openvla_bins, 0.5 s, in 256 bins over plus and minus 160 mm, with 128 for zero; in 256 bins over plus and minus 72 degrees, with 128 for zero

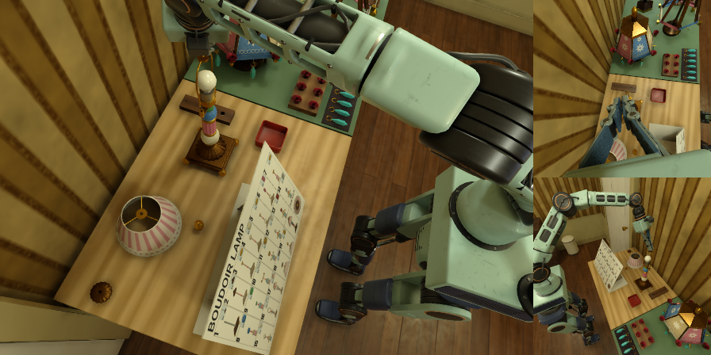R -125 -254 663, -13 -8 99, 99 -3 13, 4. Base. Camera 929, 11 -42 -90

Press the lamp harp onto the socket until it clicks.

129 132 136 128 128 128 0 128 128 128
